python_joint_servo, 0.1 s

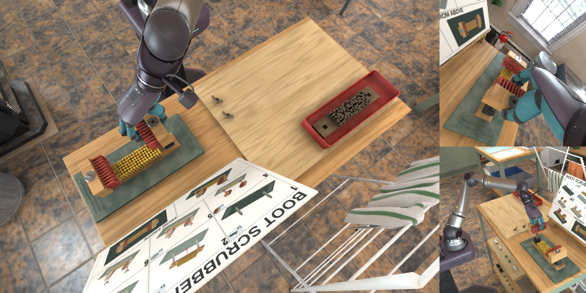R joints -30 46 -81 87 19 58 46, 512 -260 174, 0 0 -100, 1 -100 0, 52, tips 15 13 124, 24 80 126, 6 80 125, -10 42 56, -22 42 51. Torso joints 607. Base. Camera 783 -242 660, -26 19 -95, 57 82 1
arm.servo_j([-0.530, 0.799, -1.421, 1.519, 0.338, 1.011, 0.810])
arm.gripper.move(0.052)
arm.move_thumb(0.015, 0.013, 0.124)
arm.move_index(0.024, 0.080, 0.126)
arm.move_middle(0.006, 0.080, 0.125)
arm.move_ring(-0.010, 0.042, 0.056)
arm.move_little(-0.022, 0.042, 0.051)
torso.move(0.607)
base.move(0.000, 0.000, 0.000)

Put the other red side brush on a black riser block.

arm.servo_j([-0.535, 0.806, -1.417, 1.535, 0.340, 0.989, 0.810])
arm.gripper.move(0.037)
arm.move_thumb(0.017, 0.044, 0.117)
arm.move_index(0.023, 0.065, 0.123)
arm.move_middle(0.006, 0.066, 0.122)
arm.move_ring(-0.011, 0.042, 0.056)
arm.move_little(-0.021, 0.042, 0.051)
